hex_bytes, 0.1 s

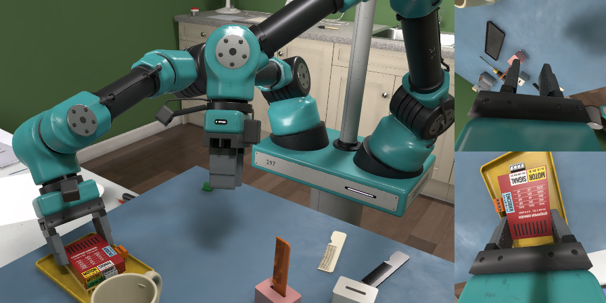R -233 448 585, 34 85 -39, -76 0 -65, 66. L 1 321 591, -4 92 -39, 24 38 89, 36. Camera 478, 0 42 91, 100 -1 0

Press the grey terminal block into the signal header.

80080080080080080023C8008008008008008009CD
